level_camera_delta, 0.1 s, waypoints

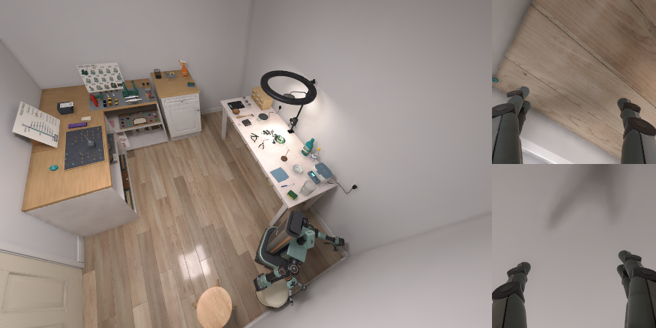R 639 1632 11, 55 39 -74, 81 -5 58, 126, tips 0 -75 146, 12 74 147, -12 74 147. L 1385 2252 516, -1 100 1, -87 -1 49, 126, tips 0 75 146, 12 -74 147, -12 -74 146. Base. Camera 2374, 11 80 60, 99 -14 0

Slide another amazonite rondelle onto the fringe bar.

R500500500 L510505486499538500499t500500500i500500500m500500500 B501500500
